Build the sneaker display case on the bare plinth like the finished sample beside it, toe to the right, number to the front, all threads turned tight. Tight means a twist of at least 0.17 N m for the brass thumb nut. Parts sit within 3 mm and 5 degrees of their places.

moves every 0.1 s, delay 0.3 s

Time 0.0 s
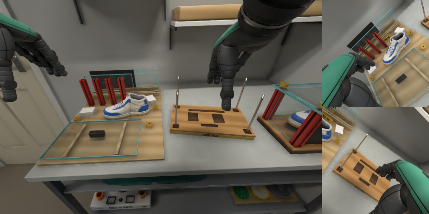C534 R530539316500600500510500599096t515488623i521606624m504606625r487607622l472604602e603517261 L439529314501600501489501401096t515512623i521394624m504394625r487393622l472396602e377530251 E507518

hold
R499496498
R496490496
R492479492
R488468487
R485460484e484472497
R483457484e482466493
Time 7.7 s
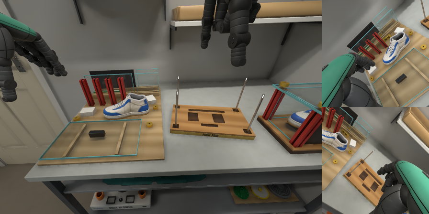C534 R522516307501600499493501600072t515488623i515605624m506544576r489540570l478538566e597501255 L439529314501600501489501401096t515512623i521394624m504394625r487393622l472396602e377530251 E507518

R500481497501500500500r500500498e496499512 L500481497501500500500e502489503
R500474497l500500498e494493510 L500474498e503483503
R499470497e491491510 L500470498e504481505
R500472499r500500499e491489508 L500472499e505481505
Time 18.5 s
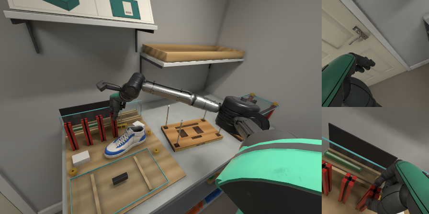C531 R455595372478597489448498585009t515529625i515563626m507543574r490540566l478539560e561557333 L384535253500600501567501425096t515512623i521394624m504394625r487393622l472396602e390543171 E458526

R500495500t504534485i506468484m500500497r500500497
R500488500t505534485i505467483m500500497r500500497l501500497
R501476500i506467483m500500497r500500497e501490501
R502464499m500500497r500500497l500500498
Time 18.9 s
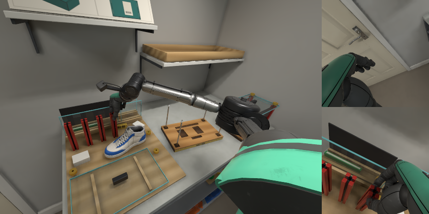C531 R455595372478597489448498585007t514531624i517560626m507543572r490540564l479539558e561557333 L384535253500600501567501425096t515512623i521394624m504394625r487393622l472396602e390543171 E458526

R509455499t506535484i507466482m500500497r500500497l500500498
R519452497500501500500i507466482m500500497l500500498
R531454496500502500500m500500497r500501498l500501498
R541459495500502500500m500500497
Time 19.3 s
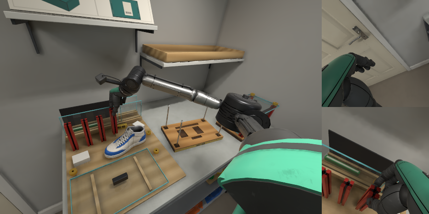C531 R455587372477597489448498585006t514531624i516560625m507544568r490540560l479539555e561554333 L384535253500600501566501425096t515512623i521394624m504394625r487393622l472396602e390543171 E458526

R547466494500502500500
R551471494m500501498r499501499l500501499
R552475493500502499500
R554478493500503499500
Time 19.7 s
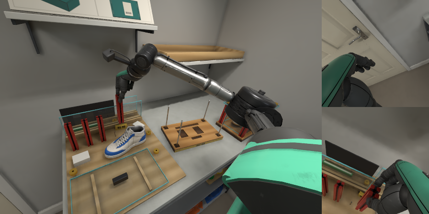C531 R466569371477597490449497586006t515531624i516560625m507544565r491541558l479540552e569549332 L384535253500600501566501425096t515512623i521394624m504394625r487393622l472396602e390543171 E458526

R555481491500504499500r500501499l500501499
R556483490499505499500
R556486490499505500500
R557489490499504500500e537491459
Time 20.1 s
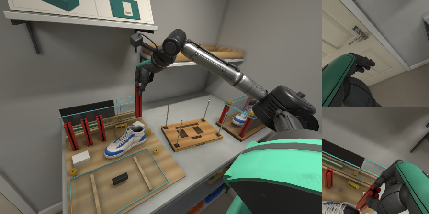C531 R486559368477597491452497588007t515531624i516560625m507545563r490541557l478541552e585544324 L384535253500600501566501425096t515512623i521394624m504394625r487393622l472396602e390543171 E458526

R557493490500503500500e533493456
R555495491500503499500e529496456
R547498492499503499500e523499461
R533500494499503500500e514499472
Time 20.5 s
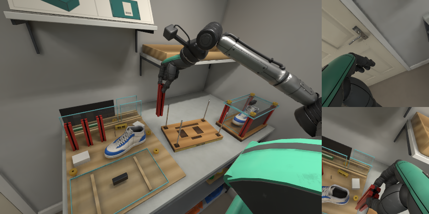C531 R509553364477597492458497591007t515531624i516560625m507545563r490542556l478542551e601539309 L384535253500600501567501425096t515512623i521394624m504394625r487393622l472396602e390543171 E458526

R519501497
R507501500500501499500
hold
hold
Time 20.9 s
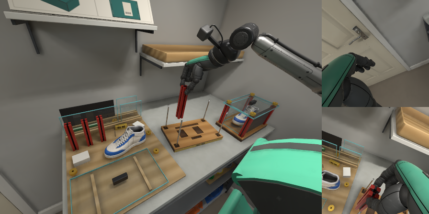C531 R527552361476597493462497593007t515531624i516560625m507545563r490542556l478542551e610539293 L384535253500600501567501425096t515512623i521394624m504394625r487393622l472396602e390543171 E458526

hold
R501500499
R501502499499501500500
R501504499
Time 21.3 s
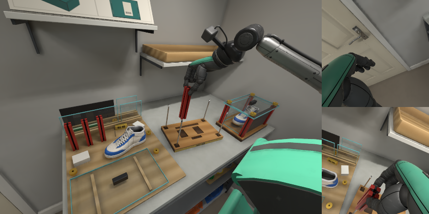C531 R529553361477597493463498593007t515531624i516560625m507545563r490542556l478542551e611538292 L384535253500600501567501425096t515512623i521394624m504394625r487393622l472396602e390543171 E458526

R501505500499501501500
R501505500
R501505500
R500505499
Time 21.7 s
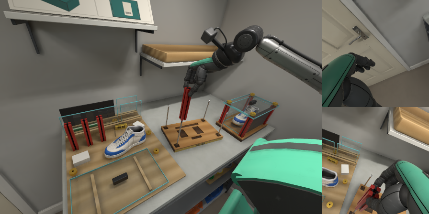C531 R529554361477597493464499593007t515531624i516560625m507545563r490542556l478542551e611538291 L384535253500600501566501425096t515512623i521394624m504394625r487393622l472396602e390543171 E458526

R500506500
R500506500
R500506500
R500505500
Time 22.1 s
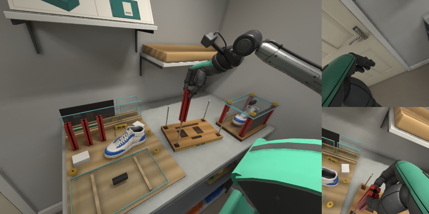C531 R530556361476597492464499593007t515531624i516560625m507545563r490542556l478542551e612538290 L384535253500600501566501425096t515512623i521394624m504394625r487393622l472396602e390543171 E458526

R500505500
R500504499
R500502499
hold
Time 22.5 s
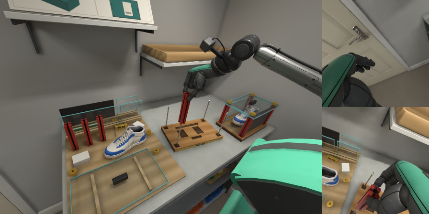C531 R530559361476597492464499593007t515531624i516560625m507545563r490542556l478542551e612538289 L384535253500600501567501425096t515512623i521394624m504394625r487393622l472396602e390543171 E458526

hold
R500506500
R500514500
R500528500
R500539500
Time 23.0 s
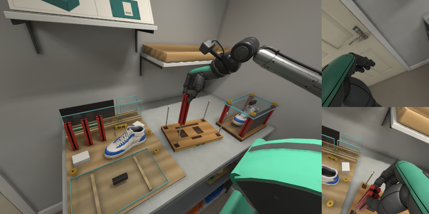C531 R530560361476597492464499593007t515531624i516560625m507545563r490542556l478542551e612538288 L384535253500600501567501425096t515512623i521394624m504394625r487393622l472396602e390543171 E458526

R501548500e503500491
R501549500e501500495
R501545500e501500497
R500537499
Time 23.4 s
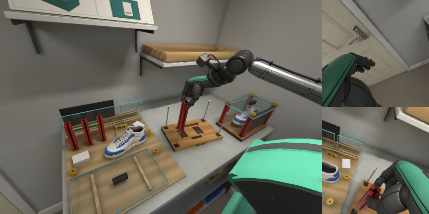C531 R529570361476597492464499593007t515531624i516560625m507545563r490542556l478542551e613537286 L384535253500600501567501425096t515512623i521394624m504394625r487393622l472396602e390543171 E458526

R500526499
R500517499
R500511500t504533486i506469485r500501499
R500508500t503526490i504475489m500501499
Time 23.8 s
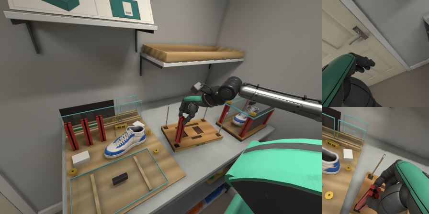C531 R530587361476597492464499593007t515531624i516560625m507545563r490542556l478542551e614537284 L384535253500600501567501425096t515512623i521394624m504394625r487393622l472396602e390543171 E458526

Rt503518494i503483494l500500499
R500501500t503517494
R499500499500500499500t502521493i500479492
Rm500500501
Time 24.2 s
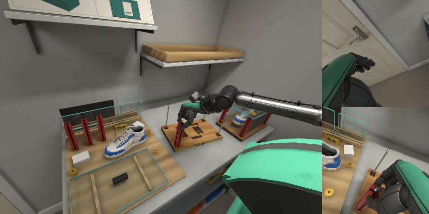C531 R530593361476597492464499593007t515531624i517560626m507545562r490543556l478542551e613537285 L384535253500600501566501425096t515512623i521394624m504394625r487393622l472396602e390543171 E458526

Rl501500501
hold
Rt501511497i502489497l500500501
Rt500499500i500499500m500500499l500500499
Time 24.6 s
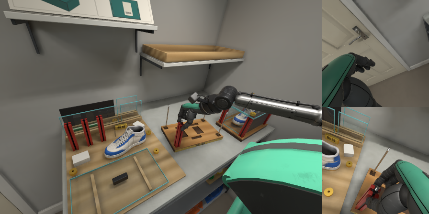C531 R530594361477597492464499593008t516530624i515561626m507546562r490543555l478542550e613537285 L384535253500600501567501425096t515512623i521394624m504394625r487393622l472396602e390543171 E458526

Ri500501500
Rt500498500i500501500
Rt500498500i500502500
Rt500497500i499502500
Rt500493500i500509499m500500502r500498504l500499503
Ri500509499m500498507r500499504
Rm499498509r500498507l501498506
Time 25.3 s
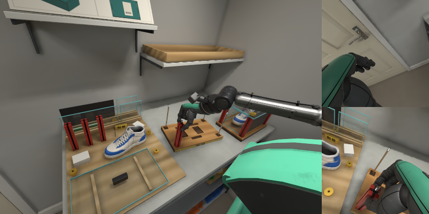C531 R530594361477597492464499593012t516528624i515564626m507546562r490543555l478542550e613537285 L384535253500600501567501425096t515512623i521394624m504394625r487393622l472396602e390543171 E458526

Ri500503500m499500507r500499504l501499503
Rm499500506l501498504
Rt499500500m500499503r500500502l501498503
Rm500499503
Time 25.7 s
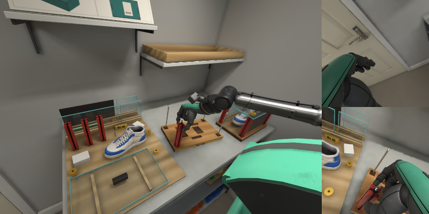C531 R530594361477597492464499593022t516521624i515572625m506543569r490541561l478540554e613537285 L384535253500600501567501425096t515512623i521394624m504394625r487393622l472396602e390543171 E458526

R500499500i500499500m500500502r500500502l500500502
Rr500500502
Rr500500502
R500495500l500501501
R500487500
R496482499
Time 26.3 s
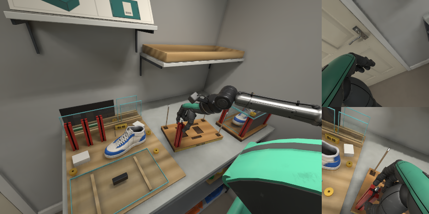C531 R530593361477597492464499593022t515521624i515573625m506543574r490541564l479538558e613537285 L384535253500600501567501425096t515512623i521394624m504394625r487393622l472396602e390543171 E458526

R489481499
R476484498
R461487497
R448490496500499500500
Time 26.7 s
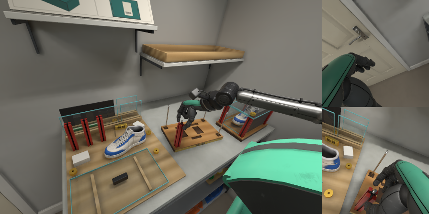C531 R529589361477597492464499593022t515521624i515573625m506543574r490541566l478539559e613537285 L384535253500600501567501425096t515512623i521394624m504394625r487393622l472396602e390543171 E458526

R443491497500498500500
R442493500500496500500
R443495504500495500500
R443497506501494501500
